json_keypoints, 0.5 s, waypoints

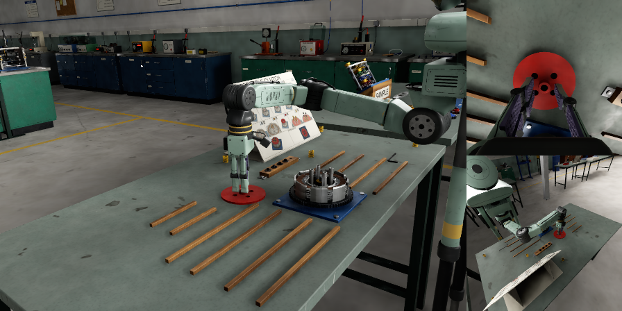R 604 391 38, 0 0 -100, 34 -94 0, 38. Base. Camera -47 1216 468, 60 -73 -31, -78 -63 -4
{"arm": {"points": [603.9, 391.4, 158.2, 593.7, 418.5, 38.2, 613.6, 364.1, 38.2]}, "base": [0.0, 0.0, 0.000]}

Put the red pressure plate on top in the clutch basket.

{"arm": {"points": [603.8, 391.3, 150.7, 600.1, 400.8, 30.7, 606.9, 382.0, 30.7]}, "base": [-0.2, -0.1, 0.000]}
